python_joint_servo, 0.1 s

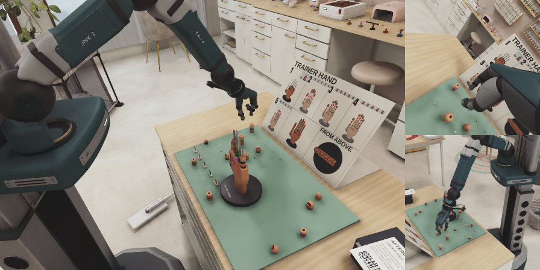R joints -35 57 92 -6 -1, 569 375 123, 0 -2 -100, 81 59 -1, 15, tips 15 25 125, 15 68 125, 6 43 74. Torso joints 718. Base. Camera 465 -512 685, -7 81 -58, 99 0 -12
arm.servo_j([-0.612, 0.993, 1.605, -0.097, -0.026])
arm.gripper.move(0.015)
arm.move_thumb(0.015, 0.025, 0.125)
arm.move_index(0.015, 0.068, 0.125)
arm.move_middle(0.006, 0.043, 0.074)
torso.move(0.718)
base.move(0.000, 0.000, 0.000)

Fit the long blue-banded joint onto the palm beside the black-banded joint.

arm.servo_j([-0.635, 1.117, 1.420, -0.046, -0.006])
arm.move_middle(0.006, 0.044, 0.075)
